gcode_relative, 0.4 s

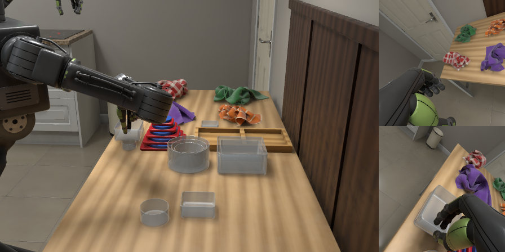R 403 -15 51, 0 0 -100, 67 74 0, 8, tips 15 35 124, 24 58 126, 6 58 125, -10 40 66, -22 39 59. L 398 372 446, 0 0 -100, -100 0 0, 55, tips 15 -12 124, 21 -82 126, 4 -82 125, -12 -83 122, -27 -84 109. Base. Camera -258 -1211 591, 58 72 -37, 78 -63 0

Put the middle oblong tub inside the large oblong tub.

T1 G91 G1 X-0.8 Y-1.4 Z-0.9 A-0.2 B0.2 C0.0 S0.0
T1 M100 (thumb) 0.1 5.4 0.1
T1 M100 (index) 0.1 -5.5 0.2
T1 M100 (middle) 0.0 -5.7 0.2
